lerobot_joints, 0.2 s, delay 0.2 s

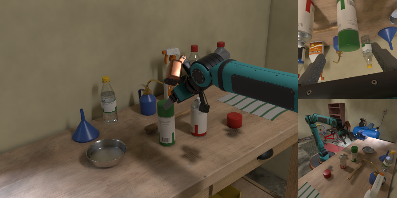R joints -2 -12 104 -8 42 4, 692 1 213, 71 -7 -70, 1 100 -9, 93. Camera -91 660 707, 75 -51 -43, -59 -81 -6
{"j1.pos": -2.0, "j2.pos": -11.9, "j3.pos": 104.5, "j4.pos": -7.8, "j5.pos": 42.5, "j6.pos": 3.7, "grip.pos": 84}

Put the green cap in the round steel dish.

{"j1.pos": -1.5, "j2.pos": -8.3, "j3.pos": 106.0, "j4.pos": -7.6, "j5.pos": 37.6, "j6.pos": 4.0, "grip.pos": 82}
